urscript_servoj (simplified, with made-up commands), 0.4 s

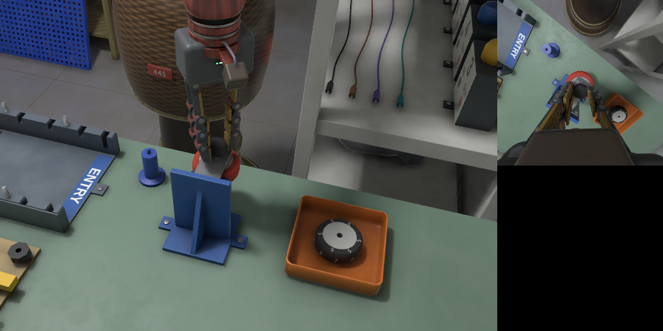R joints -29 13 33 94 0 39 166, 508 266 143, 1 1 -100, -68 73 0, 30. Torso joints 261. Camera 1018 484 646, -67 -22 -71, -34 94 4
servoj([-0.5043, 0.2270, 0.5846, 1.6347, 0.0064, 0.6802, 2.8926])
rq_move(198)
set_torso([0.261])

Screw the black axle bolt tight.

servoj([-0.5025, 0.2242, 0.5859, 1.6375, 0.0111, 0.6761, 2.8987])
rq_move(170)
